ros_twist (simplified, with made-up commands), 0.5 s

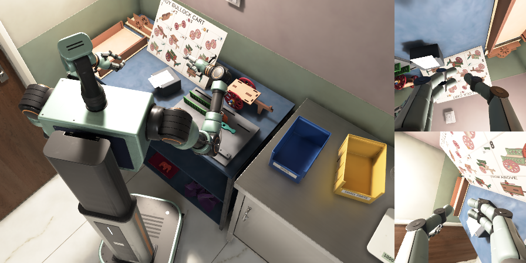R 639 -147 211, 56 78 -29, 15 -44 -89, 28, tips 0 -23 146, 12 22 147, -12 22 147. L 583 182 193, 68 -44 -58, 68 67 29, 13, tips 0 16 146, 12 -14 147, -12 -15 147. Base. Camera -515 -432 1367, 55 11 -83, 21 -98 0

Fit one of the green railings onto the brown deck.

right_twist: {linear: {x: -0.042, y: -0.042, z: -0.036}, angular: {x: -0.55, y: -0.15, z: 0.44}}
right_gripper: {position: 0.028}
right_thumb: {thumb_x: 0.000, thumb_y: 0.000, thumb_z: 0.000}
right_index: {index_x: 0.000, index_y: 0.000, index_z: 0.000}
right_middle: {middle_x: 0.000, middle_y: 0.000, middle_z: 0.000}
left_twist: {linear: {x: 0.000, y: -0.001, z: 0.000}, angular: {x: 0.00, y: 0.00, z: 0.00}}
left_gripper: {position: 0.013}
left_thumb: {thumb_x: 0.000, thumb_y: 0.000, thumb_z: 0.000}
left_index: {index_x: 0.000, index_y: 0.000, index_z: 0.000}
left_middle: {middle_x: 0.000, middle_y: 0.000, middle_z: 0.000}
cmd_vel: {linear: {x: 0.000, y: 0.000}, angular: {z: 0.000}}
